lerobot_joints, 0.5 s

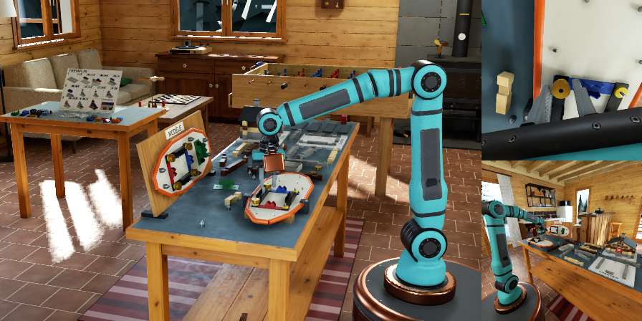R joints 5 0 110 0 70 -92, 638 -49 64, 0 0 -100, -100 5 0, 34. Base. Camera 965 1904 735, -11 -95 -28, -99 12 0
{"j1.pos": 4.9, "j2.pos": 0.0, "j3.pos": 110.0, "j4.pos": 0.0, "j5.pos": 69.7, "j6.pos": -92.3, "grip.pos": 30, "forward.pos": 0.0, "left.pos": 0.0, "turn_left.pos": 0.0}

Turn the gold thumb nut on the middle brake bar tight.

{"j1.pos": 4.9, "j2.pos": 0.0, "j3.pos": 110.0, "j4.pos": 0.1, "j5.pos": 69.7, "j6.pos": -116.4, "grip.pos": 0, "forward.pos": 0.0, "left.pos": -0.1, "turn_left.pos": 0.0}
